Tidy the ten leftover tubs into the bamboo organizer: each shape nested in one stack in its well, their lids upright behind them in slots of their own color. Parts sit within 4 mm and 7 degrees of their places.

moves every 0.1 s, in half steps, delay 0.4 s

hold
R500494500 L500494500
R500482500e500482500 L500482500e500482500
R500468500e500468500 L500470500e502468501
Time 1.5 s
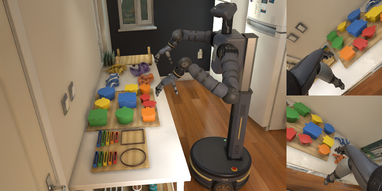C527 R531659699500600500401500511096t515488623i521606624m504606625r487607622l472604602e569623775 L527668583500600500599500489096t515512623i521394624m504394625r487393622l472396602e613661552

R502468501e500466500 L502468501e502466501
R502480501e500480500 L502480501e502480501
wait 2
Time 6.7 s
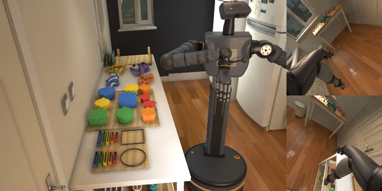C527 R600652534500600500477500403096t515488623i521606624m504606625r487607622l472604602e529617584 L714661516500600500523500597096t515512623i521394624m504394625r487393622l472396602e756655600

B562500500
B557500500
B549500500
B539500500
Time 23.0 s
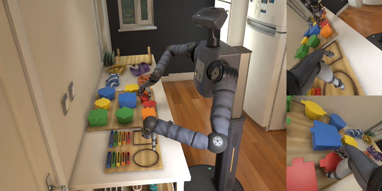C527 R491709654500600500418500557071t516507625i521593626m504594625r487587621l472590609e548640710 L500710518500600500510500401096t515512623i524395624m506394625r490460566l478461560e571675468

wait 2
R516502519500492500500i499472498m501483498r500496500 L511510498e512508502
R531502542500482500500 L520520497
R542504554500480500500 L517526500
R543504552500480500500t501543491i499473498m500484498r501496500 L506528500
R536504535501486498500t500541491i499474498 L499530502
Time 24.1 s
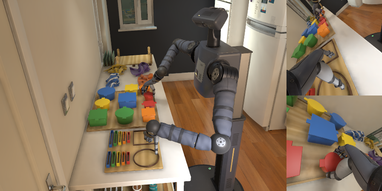C527 R500709665500600500410500544071t516506625i522592626m504593625r487586622l472589609e561629716 L503716518500600500510500401096t515512623i524395624m506394625r490460566l478461560e575677468

R502502501502500477500t499535494i499477500 L529502490498498499500
R503500499500500477500t499534495i499477500m501486499 L547502490498494499500
R503494499499500478500t498533495 L558502494498492499500i501500500m501502501
R502480501499500485500 L566502495499490497500t507502500
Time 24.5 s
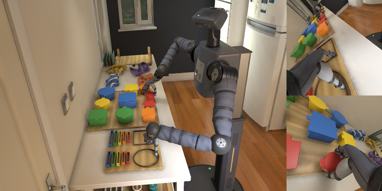C527 R502708666506600500410506542071t516506625i521593625m504593625r488587622l472589609e564626717 L503719518500600501511501401096t515512623i524395624m506393625r490460566l478461560e576678469

R500464500t499539493i499475499m500485499 L568504495499488497500t510502500i503501501m501503501
R500454500t501544491i499473499m500484499r501495500 L568504495499488497500t512503500i504502501
R501454498t503546489i499473498m500483498r501494500 L566504495499490497500t514504500
R501472498 L560504494499490497500m500504501
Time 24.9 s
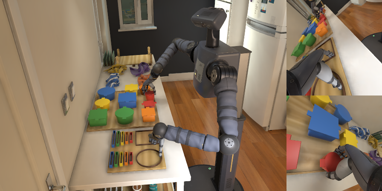C527 R501707666520598501411518542072t516506625i521592625m504593625r488587622l472589609e561628717 L511719516499600501516501401096t507510623i521393624m506392625r490460566l478461560e584676465

Rt503546489 L551502495500492496500t515504500i503502501
R502498501i498472498 L534502495t518504500m499505501
L516504497499496497500t518504500
Rt503543491i498474498m501484498r500495500 Lt517504500i501502501
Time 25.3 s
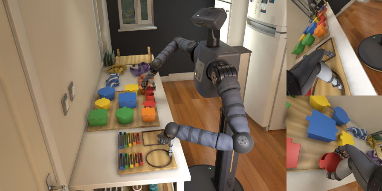C527 R501698666522598501412520542071t514506625i522591625m504593625r488587622l472589609e562626717 L523719516498600500524501403096t507510623i523393624m507392625r490460566l478461560e597671461

Rt503540493i499476499m501485499 Lt516503499
Rt503538494i499477499m501486499 Lt515503499m498504500
Rt502536494i499478499r501496500 Lt514503499i499501500
Rt502535495i499479500m501487499r501497500 Lt513502499i498501500
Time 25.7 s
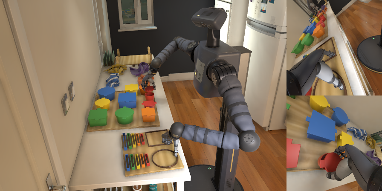C527 R501698666522597501412520542071t514506625i521592625m504593625r488587622l472589609e562625717 L527719515499600501526501403096t513512623i526394624m508393625r490460566l478461560e603668459

R503498499t502538494i499478499m501486499 Lt513502499i498500500m498504501
Rt502540493i499476499 Lt511501500i498499500
Rt502544491i499474499m500484499r501496499 L506502496i498499500
Rt503546489i499473498r501495499 Li498499500m498503502
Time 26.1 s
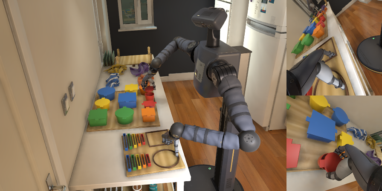C527 R501698666522597501412520542071t515505625i521592625m504593625r487586622l472589609e562625717 L528719515499600501525501403096t517513623i526396625m507394625r490460566l478461560e603668459

Rt503547489i499472498 Lt508501500
Rm501484498r500497500 Lt506500500
Rr500498500 Lt504501500m498503501
Rt502545490i498473498 Lt504501500
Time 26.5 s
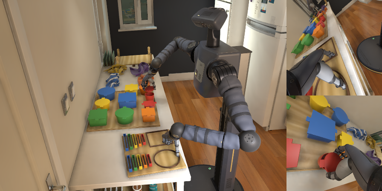C527 R501698666522597501412520542071t515506625i521592626m504592625r488586622l472589609e562625717 L528719515499600501525501403096t520513623i524395624m506394625r490460566l478461560e603668459

Rt502542492i498475499m501485499r501497500
Rt501540493i499476499 Lt503501499i501500500
Rt501538493i499477499m501486499 L501504498t501501500m499503500
R499498497t501537494 L501502498t499500500
R494490481500498504500t501539493i499476499 L496482500t499500500
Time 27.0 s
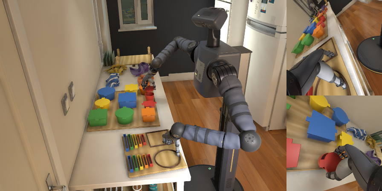C527 R501698666522598501412520542071t516506625i521592625m504593625r487587621l472589609e562625717 L528719515499600501526501403096t521513623i523394624m506394626r490460566l478461560e603668459

R488480457500494511500t501541492m501485498r501496500 L488454504t497497501i500505501m500502500
R482470434502488518500 L475436514498492493500t496489502i500514501m501499500
R477462419502486524500e447524482 L466436523497484484500t496487502i500514501
R475460412499484525500e439526475 L458446531498478478500t497488501i500512500
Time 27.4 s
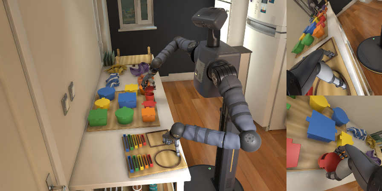C527 R501697666522598501412520542071t516506625i521592625m504593625r488587621l472589609e562625717 L528719515499600501526501404096t520513623i524394624m506394625r490460566l478461560e603668459

R473458411499484525500 L453458534498474476500t498490500i500511500
R473460411499484525500 L453464534499472474500t499491499i500511500
R476460410501484526500 L453466534499472474500t500491500i500511500
R476460410501484526500 L453468534497474473500t500490500i500512500
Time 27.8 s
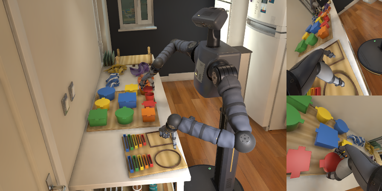C527 R497691653510600503407508536071t515506625i521592626m505593625r488586621l472589609e554630714 L524707518505600499532498405088t517504625i524407626m506395626r490460566l478461560e595668458

R476458410499484525500 L453468534497474473500t500489500i500511500
R475460412499484525500 L453466534498472476500t500491500i500506500
R475460412499484525500e435516433 L453466534498472476500t500492500i500503500
R475460412501484526500e438508432 L455466535499472474500t500499499i500503499m500503500e430498544
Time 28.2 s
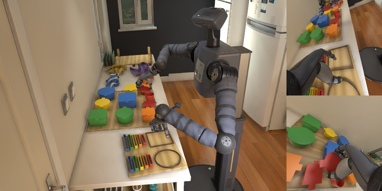C527 R491682634490599503404489524071t515506625i521592626m505593625r488586621l472589609e539637706 L514698526524597501549489414070t515492625i524420626m506394626r490460566l478461560e577673464

R475460412501484526500e443506430 L455468535499474474500t502482495i499512497m500514500r500499498l501500498e433488537
R476462414500484523500e450504432 L454468532496474475500t500498500i500501500m500505500r500499500l501500500e433472524
R478464421500486523500e459500438 L454466532496472475500i500497501m500509500e438462517
R483470436499488519500 L456468533498472476500t499505502m500511500r500500501e442458517
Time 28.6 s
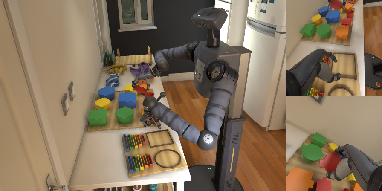C527 R485673614471596500405471512071t515506625i521592626m505593625r488586621l472589609e523643692 L505691533542590506562476425054t515481625i524430626m506394626r490460566l478461560e559674472

R489480455499492515500 L456468533499474474500m500511500e446464525
R494488476499496508500 L456468533499474474500m500512500e448462525
L455468535498472476500m500512500e450458524
L456468533496472475500m500512500
